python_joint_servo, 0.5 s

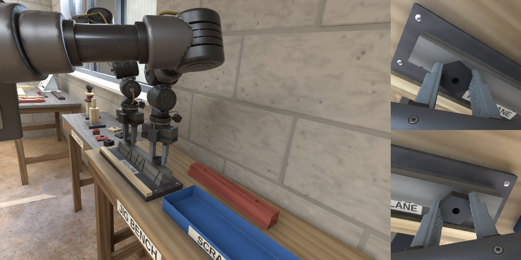R joints 100 26 -110 112 -72 2 147, 475 -180 79, 0 0 -100, 47 -88 0, 34. L joints 113 -2 -129 104 -46 13 -148, 469 39 79, 0 0 -100, 31 -95 0, 34. Torso joints 740. Camera 130 -748 392, 63 72 -29, 77 -63 9
right.servo_j([1.747, 0.447, -1.928, 1.960, -1.250, 0.043, 2.572])
right.gripper.move(0.034)
left.servo_j([1.968, -0.039, -2.260, 1.819, -0.806, 0.228, -2.586])
left.gripper.move(0.034)
torso.move(0.740)

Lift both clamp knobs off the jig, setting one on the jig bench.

right.servo_j([1.789, 0.433, -1.990, 1.964, -1.194, 0.063, 1.707])
right.gripper.move(0.000)
left.servo_j([1.900, 0.010, -2.143, 1.805, -0.950, 0.198, -1.746])
left.gripper.move(0.024)
